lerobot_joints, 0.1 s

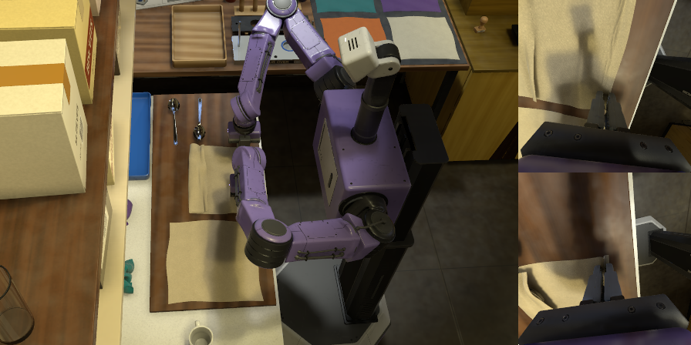R joints 129 61 48 140 -59 -85 8, 333 -194 13, 0 0 -100, -100 3 0, 8. L joints 113 19 69 119 80 81 -21, 343 -2 13, 0 0 -100, -100 4 0, 9. Torso joints 743. Base. Camera 494 979 1540, -11 -58 -81, -99 10 6
{"right_j1.pos": 128.8, "right_j2.pos": 60.5, "right_j3.pos": 47.6, "right_j4.pos": 140.3, "right_j5.pos": -58.9, "right_j6.pos": -85.1, "right_j7.pos": 8.4, "right_grip.pos": 9, "left_j1.pos": 112.7, "left_j2.pos": 18.6, "left_j3.pos": 68.9, "left_j4.pos": 118.9, "left_j5.pos": 80.2, "left_j6.pos": 81.0, "left_j7.pos": -21.5, "left_grip.pos": 10, "t1.pos": 742.7, "forward.pos": 0.0, "left.pos": 0.0, "turn_left.pos": 0.0}

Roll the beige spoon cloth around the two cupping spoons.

{"right_j1.pos": 127.9, "right_j2.pos": 60.1, "right_j3.pos": 47.8, "right_j4.pos": 139.1, "right_j5.pos": -59.2, "right_j6.pos": -84.9, "right_j7.pos": 8.2, "right_grip.pos": 5, "left_j1.pos": 112.4, "left_j2.pos": 18.6, "left_j3.pos": 68.4, "left_j4.pos": 118.0, "left_j5.pos": 80.1, "left_j6.pos": 80.8, "left_j7.pos": -22.2, "left_grip.pos": 7, "t1.pos": 742.2, "forward.pos": 0.2, "left.pos": 0.0, "turn_left.pos": 0.0}
